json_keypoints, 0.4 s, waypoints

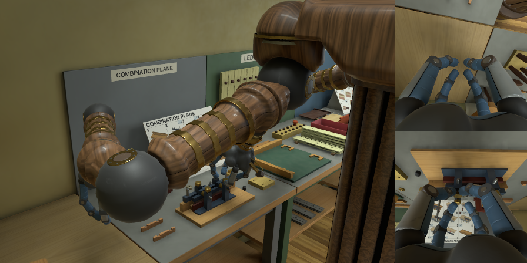R 467 86 120, 49 6 -87, 52 79 34, 37, tips 0 -30 180, 21 -15 175, 0 27 179, -28 0 179. L 398 572 171, 0 0 -100, -47 -88 0, 25, tips 0 22 179, 23 0 179, 0 -23 179, -22 0 179. Base. Camera -451 873 728, 76 -55 -33, -58 -81 1
{"right": {"points": [407.7, 78.7, 224.6, 451.8, 63.1, 110.5, 481.4, 108.2, 130.1], "thumb": [0.0, -30.1, 180.1], "index": [20.5, -14.8, 175.3], "middle": [0.4, 26.9, 178.7], "ring": [-27.7, -0.1, 178.7]}, "left": {"points": [397.9, 571.7, 290.6, 387.3, 551.8, 170.6, 408.5, 591.6, 170.6], "thumb": [0.0, 22.1, 178.9], "index": [22.7, 0.1, 179.0], "middle": [0.2, -22.5, 178.9], "ring": [-22.4, 0.2, 179.0]}, "base": [0.0, 0.0, 0.000]}

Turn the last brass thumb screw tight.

{"right": {"points": [387.5, 90.1, 222.7, 433.4, 77.0, 109.4, 461.0, 118.8, 128.4], "thumb": [0.0, -27.1, 178.8], "index": [27.3, 0.0, 178.8], "middle": [0.4, 27.0, 178.7], "ring": [-27.5, -0.1, 177.8]}, "left": {"points": [398.9, 574.2, 288.5, 388.3, 554.1, 168.5, 409.5, 594.0, 168.4], "thumb": [0.0, 22.4, 179.0], "index": [22.6, 0.1, 179.0], "middle": [0.2, -22.4, 179.0]}, "base": [0.3, 0.7, 0.002]}
